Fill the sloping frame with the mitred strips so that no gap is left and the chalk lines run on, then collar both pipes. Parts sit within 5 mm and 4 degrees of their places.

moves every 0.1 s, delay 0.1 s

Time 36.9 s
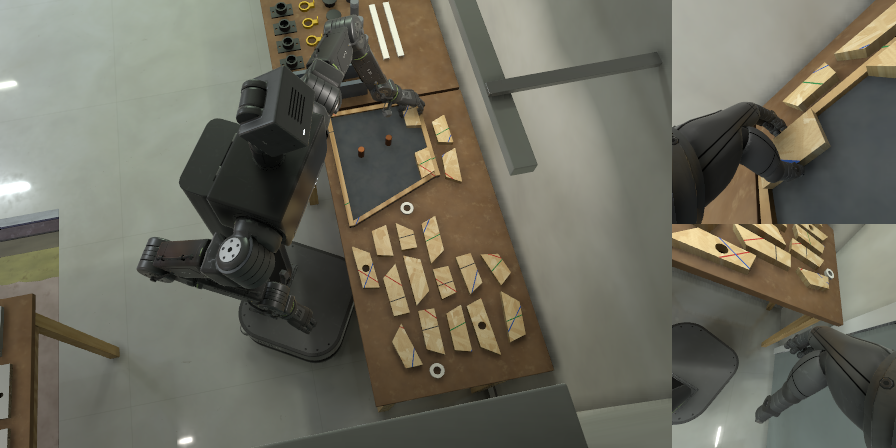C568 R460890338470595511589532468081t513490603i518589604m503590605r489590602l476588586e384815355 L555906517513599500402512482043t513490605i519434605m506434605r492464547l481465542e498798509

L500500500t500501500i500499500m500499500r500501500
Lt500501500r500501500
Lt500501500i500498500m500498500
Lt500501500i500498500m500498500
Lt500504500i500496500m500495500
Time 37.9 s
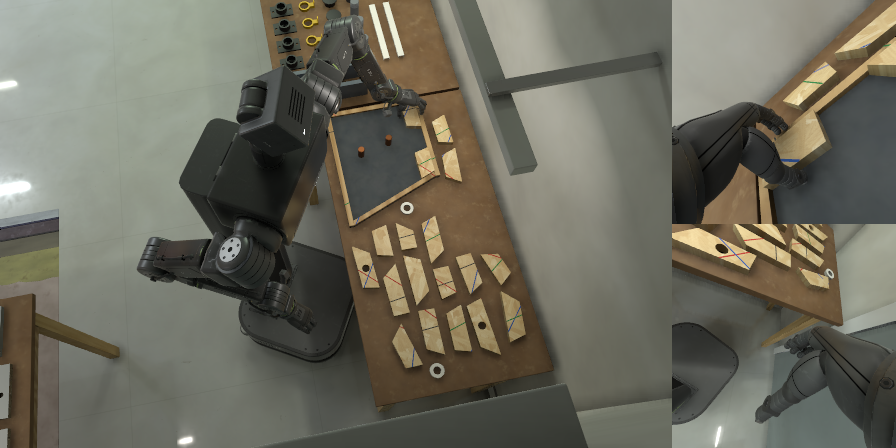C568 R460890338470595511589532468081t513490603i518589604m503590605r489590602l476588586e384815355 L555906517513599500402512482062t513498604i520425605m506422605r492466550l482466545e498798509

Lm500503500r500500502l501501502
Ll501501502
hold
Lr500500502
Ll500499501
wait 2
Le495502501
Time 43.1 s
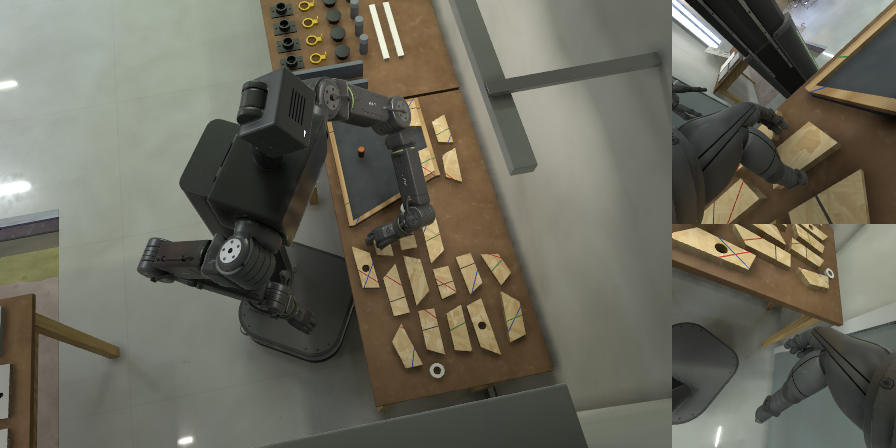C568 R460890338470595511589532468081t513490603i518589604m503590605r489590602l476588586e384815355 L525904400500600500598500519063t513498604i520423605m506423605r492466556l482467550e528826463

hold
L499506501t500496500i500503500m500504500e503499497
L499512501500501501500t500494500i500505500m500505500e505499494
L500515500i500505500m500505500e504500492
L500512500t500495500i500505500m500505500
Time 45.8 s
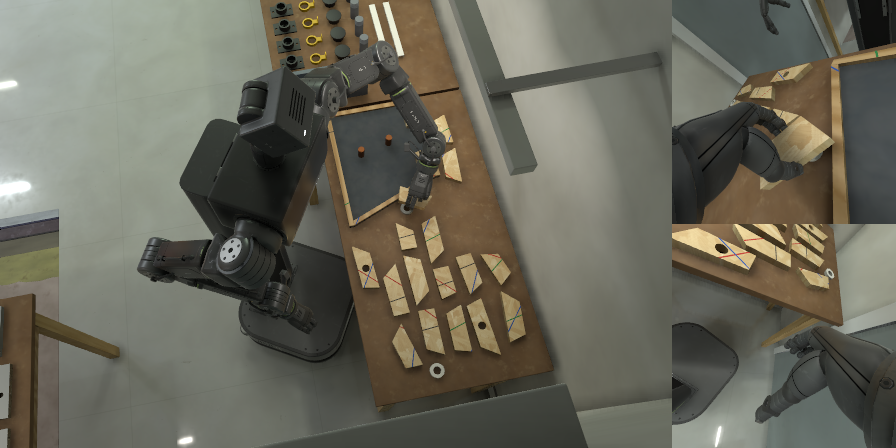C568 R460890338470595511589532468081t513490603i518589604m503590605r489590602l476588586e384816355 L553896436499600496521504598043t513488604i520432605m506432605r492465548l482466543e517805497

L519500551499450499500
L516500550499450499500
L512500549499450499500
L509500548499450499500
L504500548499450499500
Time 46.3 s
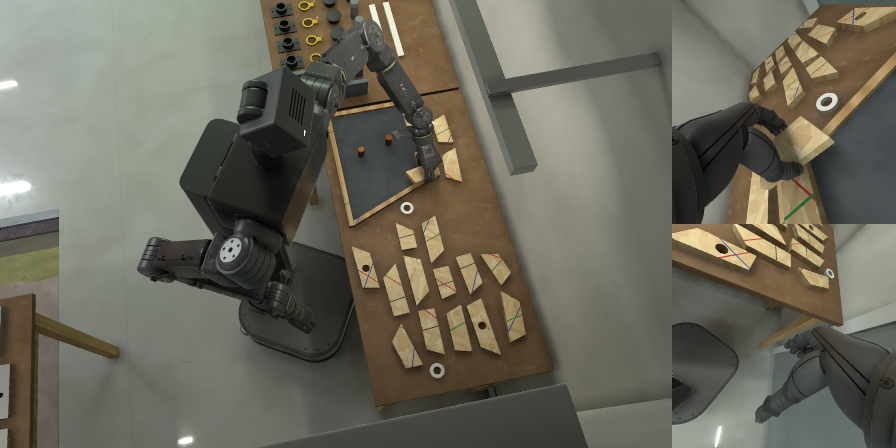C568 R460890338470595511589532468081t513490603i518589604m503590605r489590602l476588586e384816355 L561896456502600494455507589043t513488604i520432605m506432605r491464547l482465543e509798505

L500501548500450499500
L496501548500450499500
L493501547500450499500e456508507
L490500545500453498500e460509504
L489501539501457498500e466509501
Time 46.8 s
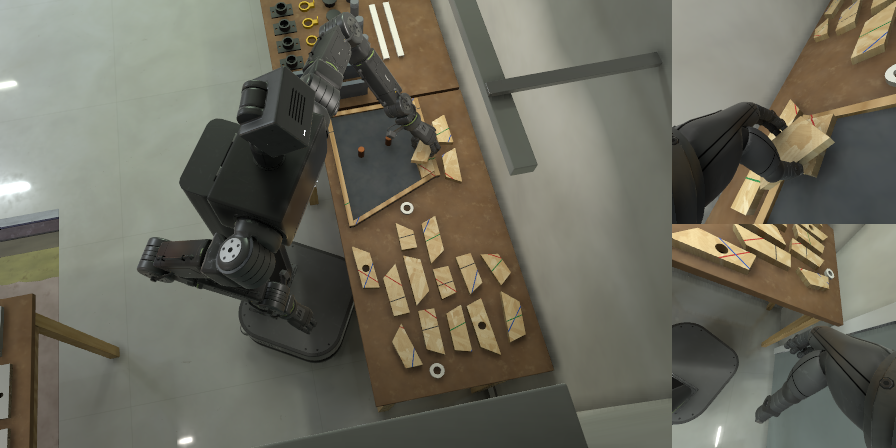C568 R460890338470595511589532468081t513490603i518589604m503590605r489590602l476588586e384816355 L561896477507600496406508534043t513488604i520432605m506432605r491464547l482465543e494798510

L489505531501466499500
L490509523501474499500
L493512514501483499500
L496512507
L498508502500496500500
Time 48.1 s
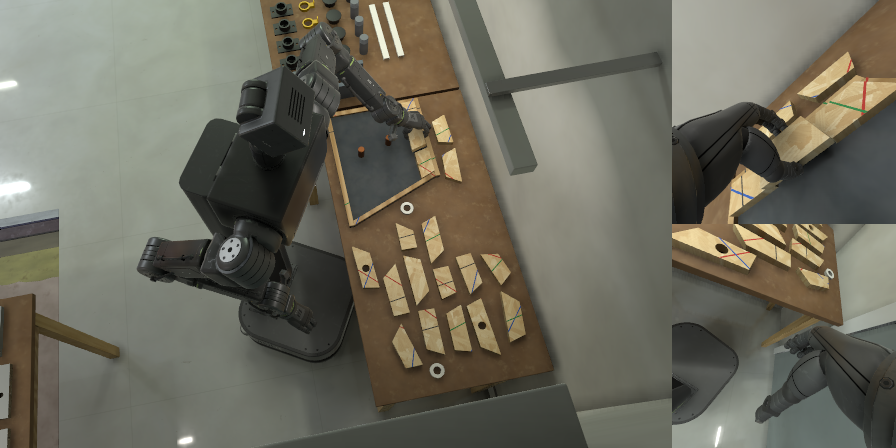C568 R460890338470595511589532468081t513490603i518589604m503590605r489590602l476588586e384815355 L557900492510600501402510482043t513488604i520432605m506432605r491464547l482465543e481805508

hold
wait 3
L500500500501500499500
L499500501501499498500
L499501501
L499503500
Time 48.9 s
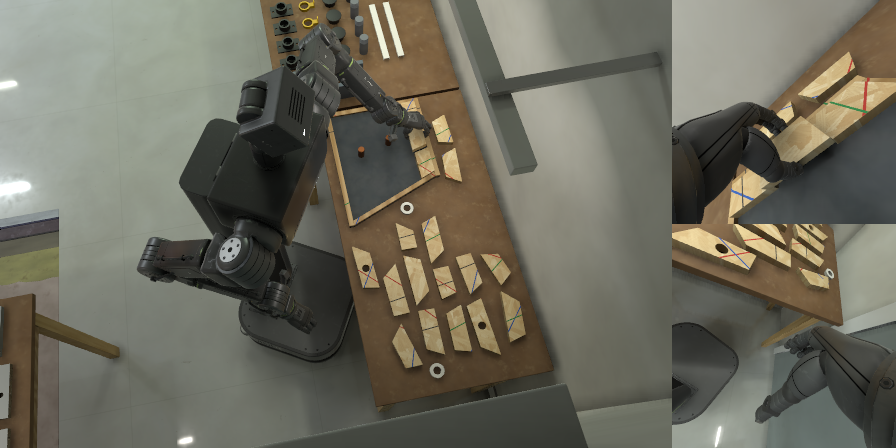C568 R460890338470595511589532468081t513490603i518589604m503590605r489590602l476588586e384815355 L557900492511599502402511482043t513488604i520432605m506432605r491464547l482465543e481806507

L500511500
L501517500
L505515500
L508509500
L507502500
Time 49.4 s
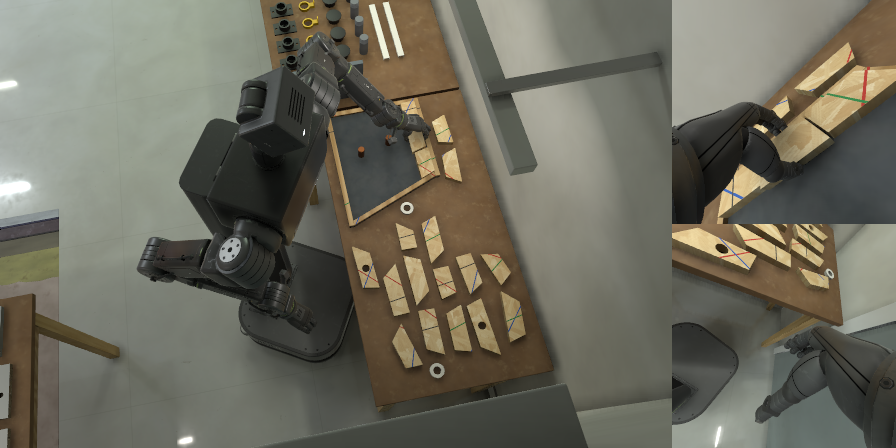C568 R460890338470595511589532468081t513490603i518589604m503590605r489590602l476588586e384815355 L558906492511599502402511482043t513488604i520432605m506432605r491464547l482465543e480811504

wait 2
Lt505463488m499518495r500499500
hold
L501500499t503471493i499514498m499514497
Lt501490499i500505500m500505499r500501500
L502500499t500501500i500499500m500499500r500501500
Lt500501500i500499500
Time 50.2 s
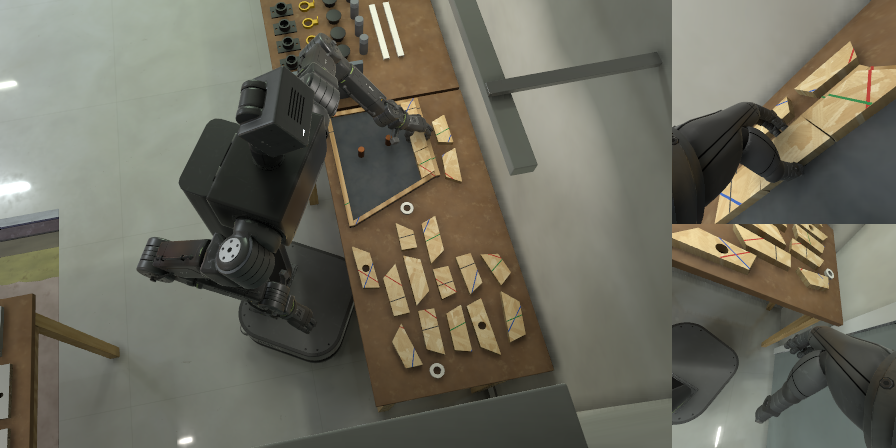C568 R460890338470595511589532468081t513490603i518589604m503590605r489590602l476588586e384815355 L559906492511599502402511482045t513490605i520432606m506433605r491464547l482465543e481812504

L502500500t500501500i500498500m500498500
L502500500t500501500i500497500m500497500
Lt500504499i500494500m500494500r500500501l500501501
Lt500506499i500493500m500493500
L501499499i500496500m500496500r500501505l500501503
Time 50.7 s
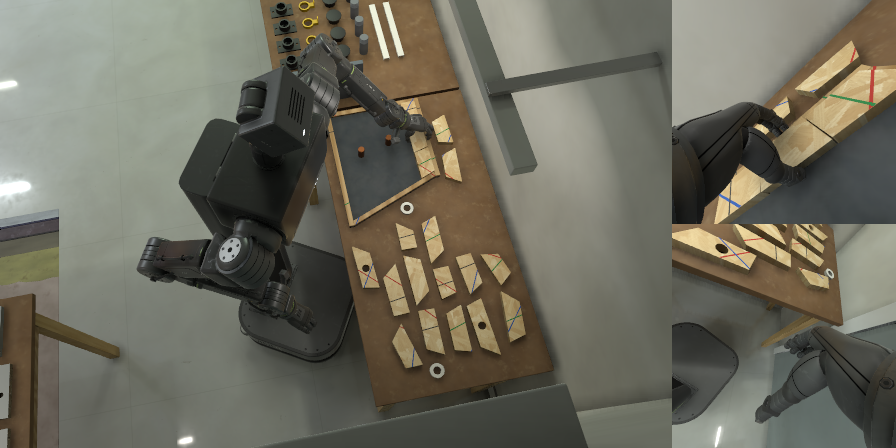C568 R460890338470595511589532468081t513490603i518589604m503590605r489590602l476588586e384815355 L560906493511599502402511482055t513495604i520428606m506428605r491465548l482465543e482812504

Lt500501501i500499500m500499500r500501504
Lt500498501i500501500l501501505
Lr500500502
L500498499t500498500l500500502
L500488499r500500502l500500501
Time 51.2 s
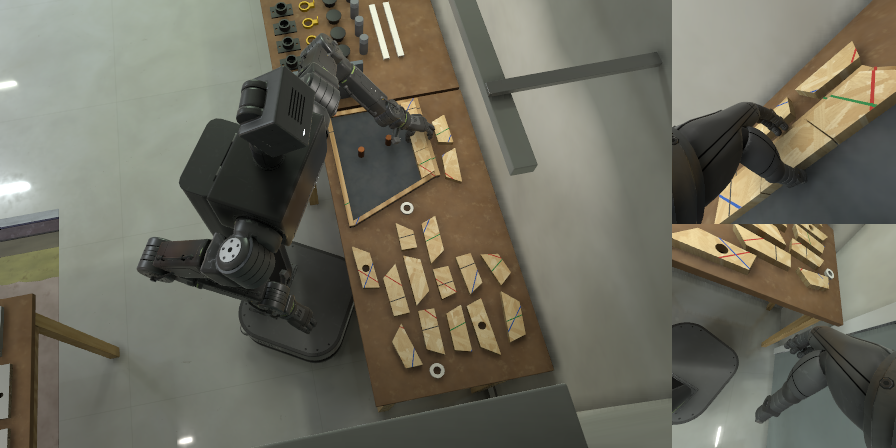C568 R460890338470595511589532468081t513490603i518589604m503590605r489590602l476588586e384815355 L560906493511599502402511482059t513496605i520426606m506425605r492466553l482467548e482812504

L501479498l500500501
L507478491500501501500r500500502
L515485483500502502500
L527492472500503503500l500500501
L536497463499503505500
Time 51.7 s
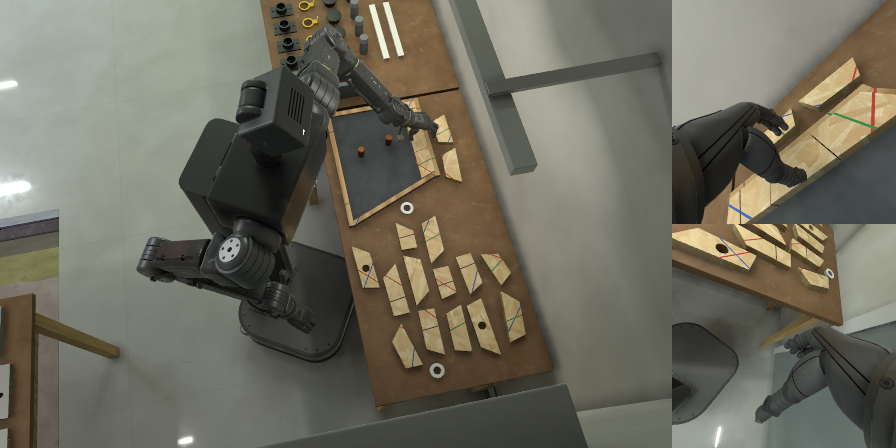C568 R460890338470595511589532468081t513490603i518589604m503590605r489590602l476588586e384815355 L563899489510599501402510483058t513496604i520426606m506425605r492466555l482467549e485807507

L543498457499504505500
L544499455499505506500
L541502458500505505500
L534507464500504504500
L524510474500502503500
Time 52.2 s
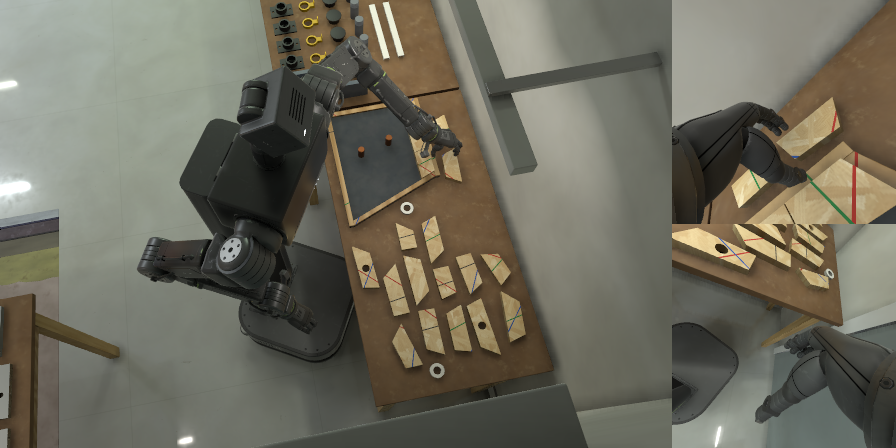C568 R460890338470595511589532468081t513490603i518589604m503590605r489590602l476588586e384815355 L581900472502600500401502489058t513496604i520426606m506425605r492466555l482467550e502812500

L514510484
L506507493
L501503498500501500500
hold
hold
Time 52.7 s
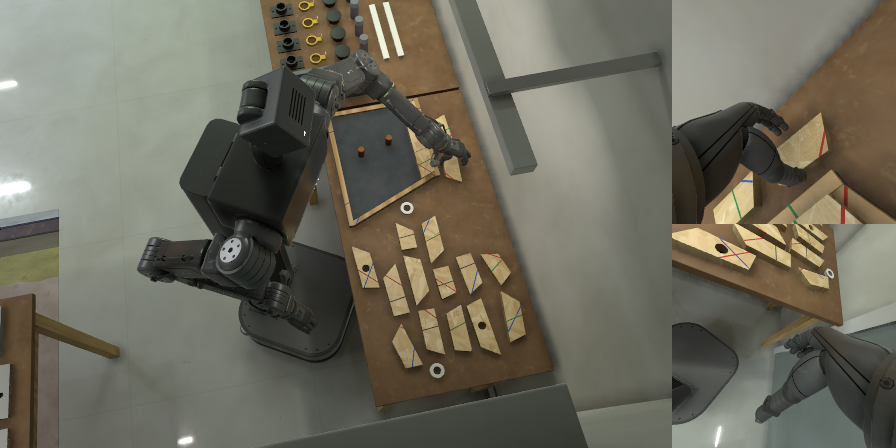C568 R460890338470595511589532468081t513490603i518589604m503590605r489590602l476588586e384815355 L586903467500600500400500491058t513496604i520426606m506425605r492466555l482467550e507817494

hold
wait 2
L499508499t500495500i500504500m500505500
L499515499499499500500
L499516499t500495500i500504500m500505500
L499511500t500496500i500504500m500505500
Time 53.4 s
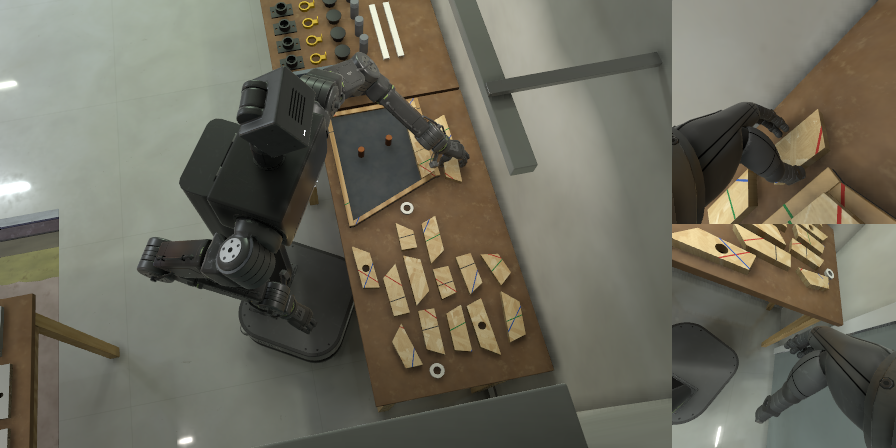C568 R460890338470595511589532468081t513490603i518589604m503590605r489590602l476588586e384815355 L586907467500600499400500491050t513492605i520429606m506430605r492466555l482467550e507819493

L499505500t500496500i500505500m500505500
Lt499500500m499500500
Lt500494500m500503500
Lt501480497i499509499m499509498r500500498l501500498
Lt503467492i498515498m500516496
Lt503464489i498518496m499518494r500500498
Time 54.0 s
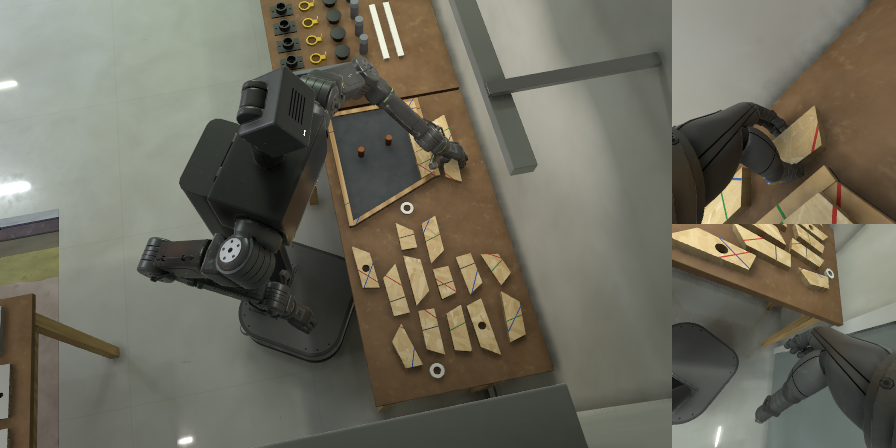C568 R460890338470595511589532468081t513490603i518589604m503590605r489590602l476588586e384815355 L585909467500600499400500490045t513489604i520432606m505432605r492466554l482467549e507821491

L500500499t503464489i498519496m500519494r500500498l501500498
Li499520496r500500498
Li499519496r500500498l500500498
L498497500t503464488r500500498l500500498
L492484503501500498500e494488515
L482469508501499496500r500500498l500500498
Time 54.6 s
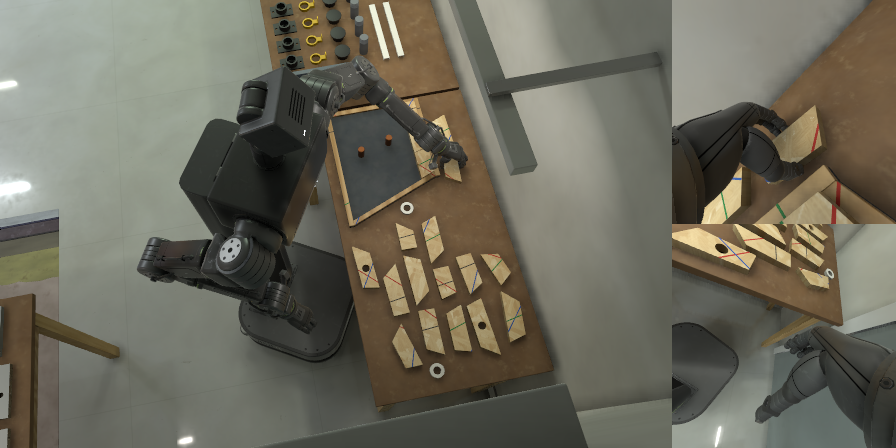C568 R460890338469595511589532468081t513490603i518589604m503590605r489590602l476588586e384816355 L585908467500600499400500490043t513489604i520433605m506433605r492466550l482467546e507820492

L468462515501498494500
L456464520501497492500
L448476522501497490500r500499498l500499499
L445487524501497489500
L444496524501497489500
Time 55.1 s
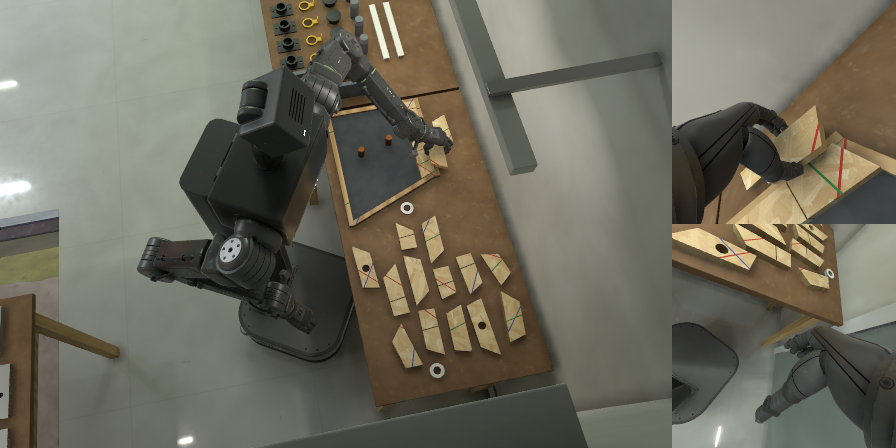C568 R460890338470595511589532468081t513490603i518589604m503590605r489590602l476588586e384816355 L570895474511599501401511487043t513489604i520433605m506433605r492465548l482466544e495809504

L445500525501497489500e437497504
L451504523502497490500
L460508520502497492500
L472512514502498495500
L484513508501499497500
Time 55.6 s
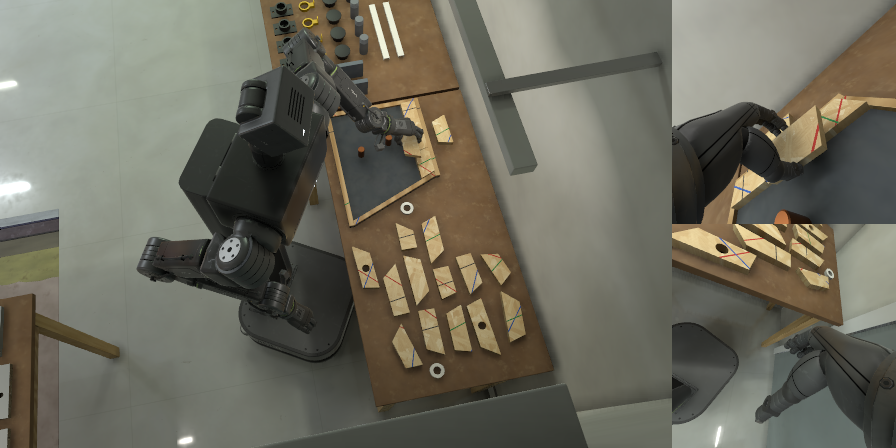C568 R460890338470595511589532468081t513490603i518589604m503590605r489590602l476588586e384815355 L549896484525597504405525483043t513489604i520433605m506433605r492465548l482466543e470808505

L493509503
hold
Lt505464488r500499499l500499499
hold
hold
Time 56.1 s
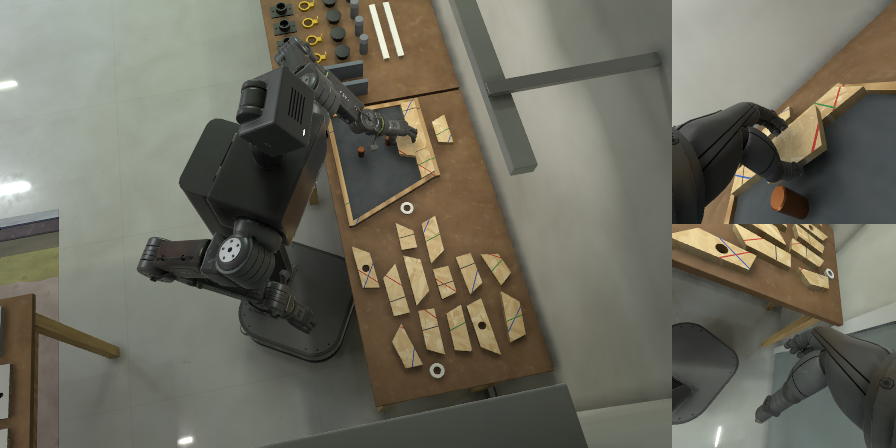C568 R460890338470595511589532468081t513490603i518589604m503590605r489590602l476588586e384815355 L546899486527596505405527483043t513489604i520433605m506433605r492465547l482465543e463811502

hold
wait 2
L500500500
L500500501
L500501501499501500500
L500502500
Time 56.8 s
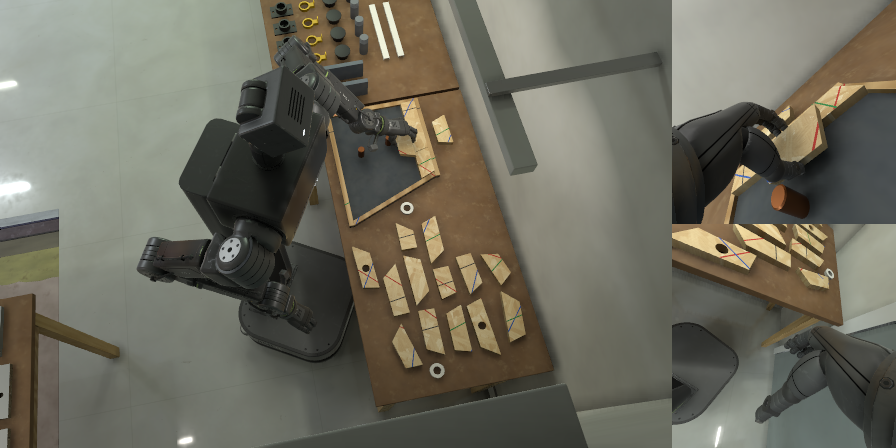C568 R460890338470595511589532468081t513490603i518589604m503590605r489590602l476588586e384815355 L546899486527596504405527483043t514489604i520433605m506433605r492464547l482465543e463811502

L500510499t502464488
L501516499
L502516499
L503509499
hold
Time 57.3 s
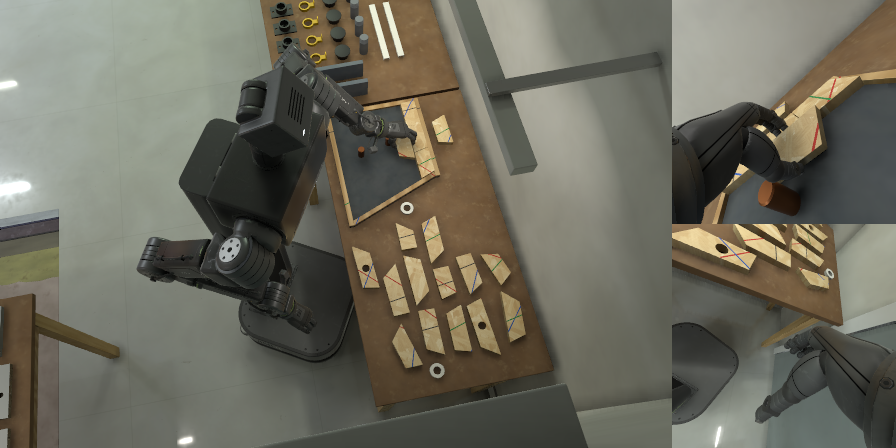C568 R460890338470595511589532468081t513490603i518589604m503590605r489590602l476588586e384815355 L547904486527596503405527483043t514489604i520433605m506433605r492464547l482465543e463816499

L502500499
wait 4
L502500500
hold
hold
hold
Lt501480497i499509499m499509498
L502500500t500499500i500500501m500501500
L503500500t500501500i500499500m500499500
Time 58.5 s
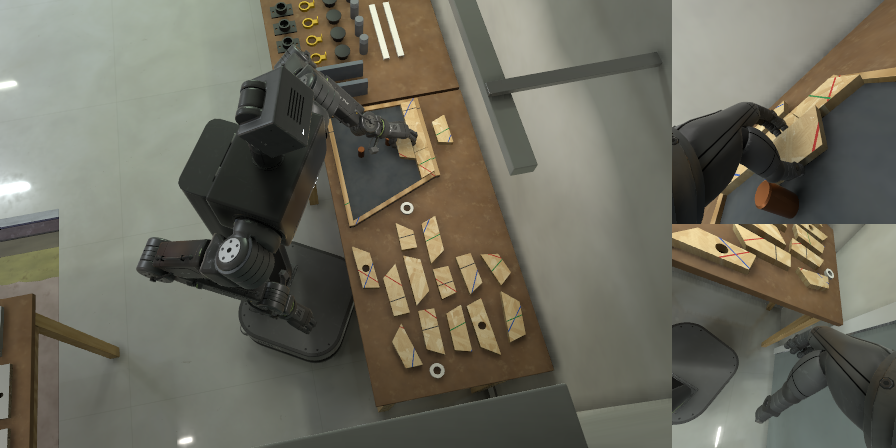C568 R460890338470595511589532468081t513490603i518589604m503590605r489590602l476588586e384815355 L547905486527596503405527483044t514490604i520433605m506433605r492464547l482465543e463816498

Lt500501500i500498500m500498500
L503500500t500501500i500497500m500497500
Li500497500m500497500
L502500499t499506499i500493500m500492500r500500502l500501503
Lt499504499i500495499m500495500r500501503
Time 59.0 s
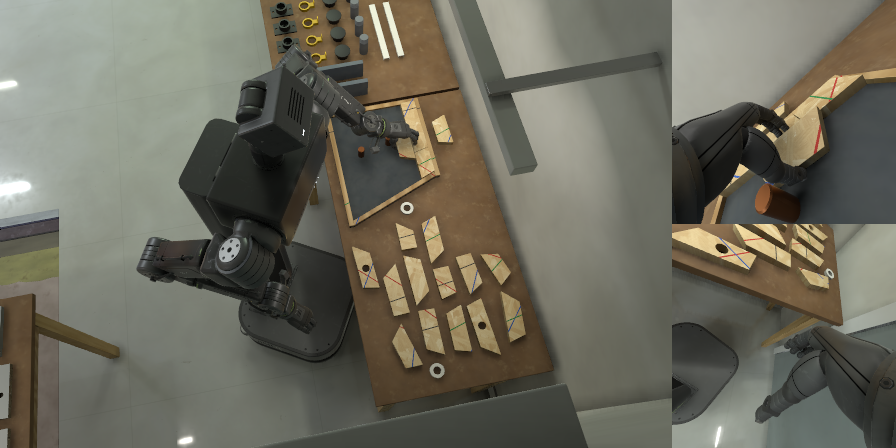C568 R460890338470595511589532468081t513490603i518589604m503590605r489590602l476588586e384815355 L548905487527596503405527483053t514495604i520430606m506430605r492464547l482465543e464816498

Lt499502500i500497500r500502506l501502505
Lt499499500m499500500r500500504l500500503
Lt499498501r500500502l500500503
Lt500498500i499501500r500500502l500500501
Ll500500501
Lt500499500l500500501
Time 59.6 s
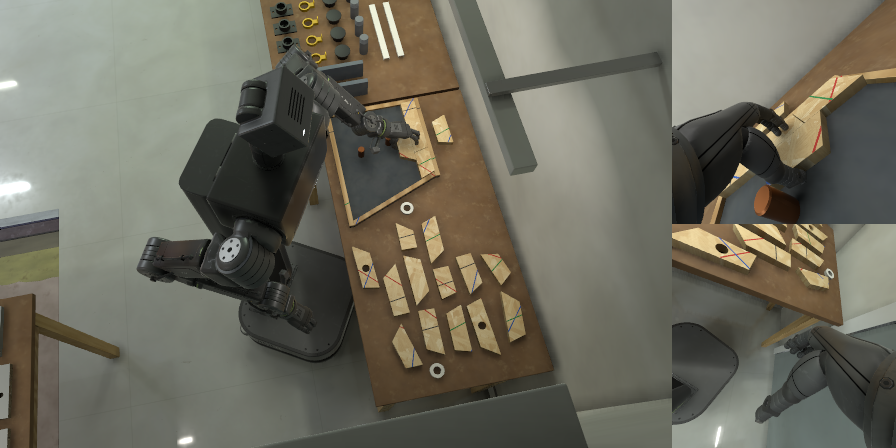C568 R460890338470595511589532468081t513490603i518589604m503590605r489590602l476588586e384815355 L548905486527596503405527483058t513496604i520426605m505426605r492466553l482466548e464817498

L499500499r500501502l501501502
hold
hold
hold
L504485492500499501500t500502500i500497500m500497500e510487512
L507473482t500503500e517479519
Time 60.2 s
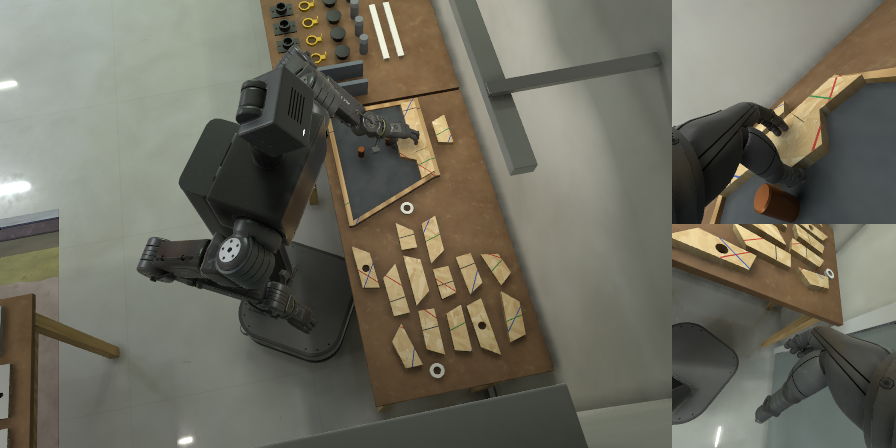C568 R460890338470595511589532468081t513490603i518589604m503590605r489590602l476588586e384815355 L548905486527596503405527483058t513496604i520426605m505426605r492467555l482467550e464817498

L513472466500499502500
L517482454500499503500
L522492442500499504500
L524497436500499505500
L526498432499499505500
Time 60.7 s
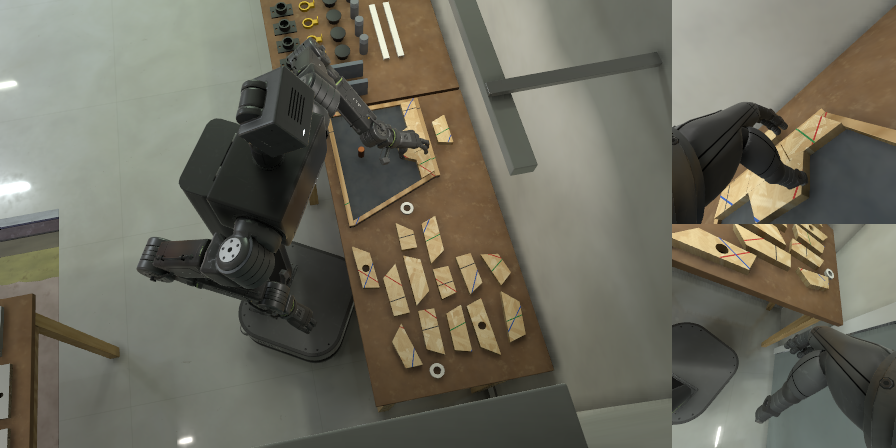C568 R460890338470595510589532468081t513490603i518589604m503590605r489590602l476588586e384816355 L555897470523597504405524481063t512499604i520423605m505423605r492467555l482467550e473814502

L527498431499499505500e531537467
L527499430499498505500e531538461
L527499430499498505500
L527499430499499505500
L527499430499499505500
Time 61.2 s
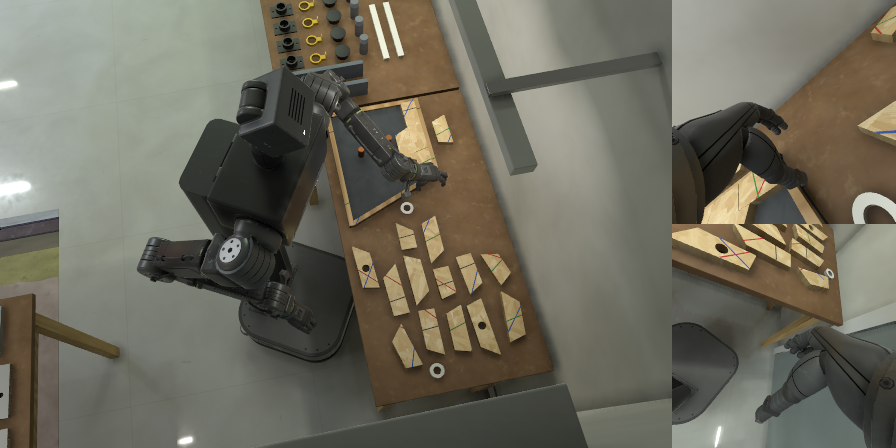C568 R460890338470595511589532468081t513490603i518589604m503590605r489590602l476588586e384816356 L566897440516599504404516478063t512499604i520423605m505423605r492467555l482467550e486830487

L527499430499499504500
L526499431498498504500
L526499431498498504500e533514438
L526499431498498505500
L526499431499498504500
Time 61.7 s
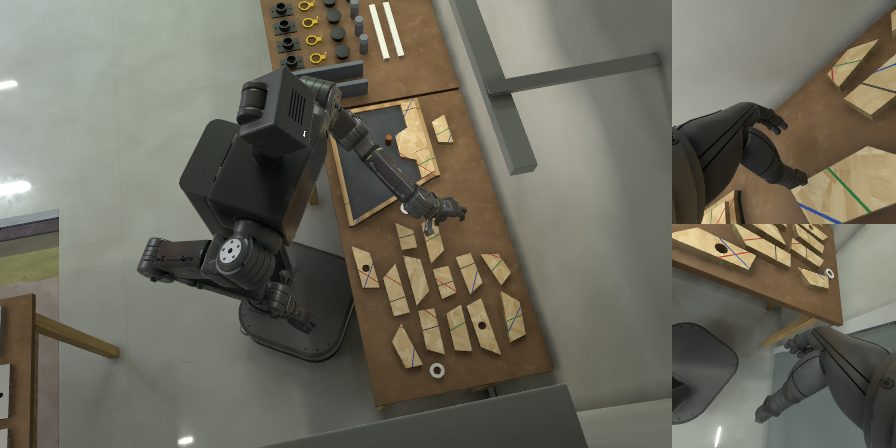C568 R460890338470595511589532468081t513490603i518589604m503590605r489590602l476588586e384816356 L580897406508600502403508475063t512499604i520423605m505423605r492467555l482467550e503843456

L526498432499499504500
L524498437499499504500
L522499443499499504500
L517506455499499503500
L513512466499499502500
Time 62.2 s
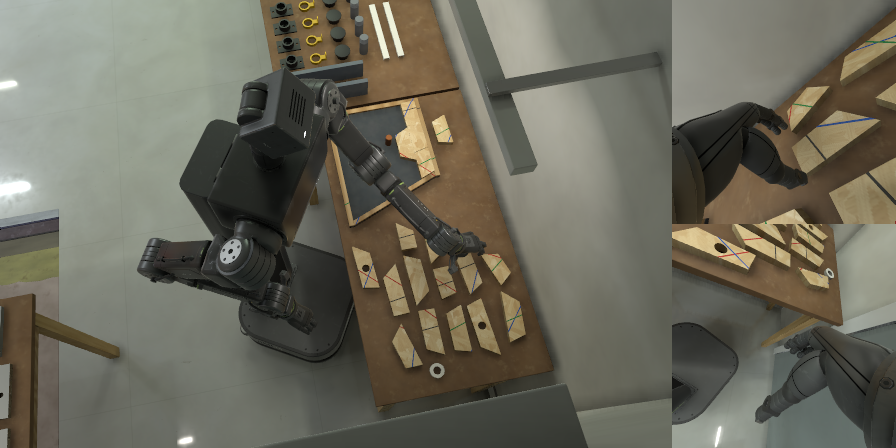C568 R460890337470595511589532468081t513490603i518589604m503590605r489590602l476588586e384816356 L590897380501600501404501473063t513499604i520423605m505423605r492467555l482467550e516838428

L507517480
L503517489
L501512497
hold
L500501501
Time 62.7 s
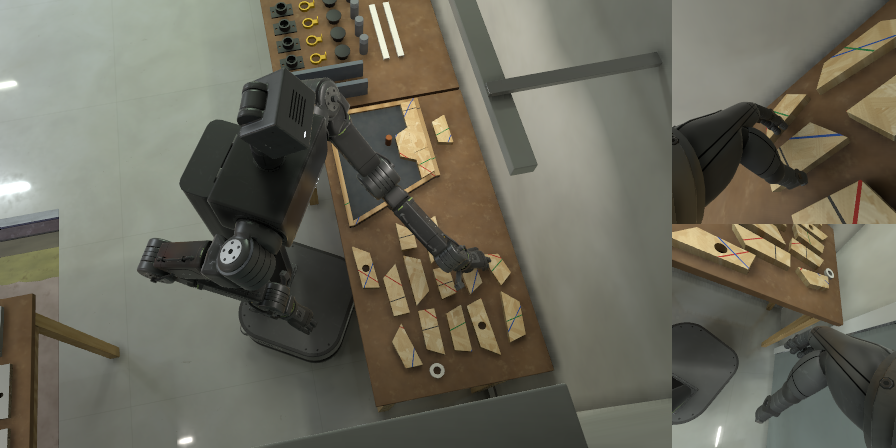C568 R460890337470595511589532468081t513490603i518589604m503590605r489590602l476588586e384816356 L592903374500600500404500473063t513499604i520423605m505423605r492467555l482467550e519834419

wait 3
L499500501
L499500502
L499500503
hold
hold
